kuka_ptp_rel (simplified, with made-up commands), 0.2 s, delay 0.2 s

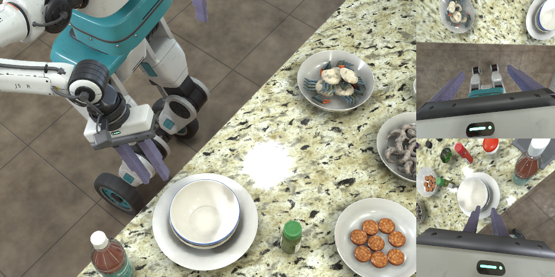R joints 8 113 0 119 102 -66 92, 432 -416 167, 39 -2 -92, -82 -47 -34, 32. L joints 129 3 -88 75 -52 102 -103, 370 -42 309, 0 0 -100, 0 -100 0, 128. Torso joints 338. Camera 857 -807 1188, -31 43 -85, 86 51 -5

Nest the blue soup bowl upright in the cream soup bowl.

R: PTP_REL {A1 1.37, A2 0.60, A3 0.58, A4 0.82, A5 1.26, A6 -1.12, A7 0.62}
R: GRIP(45.4)
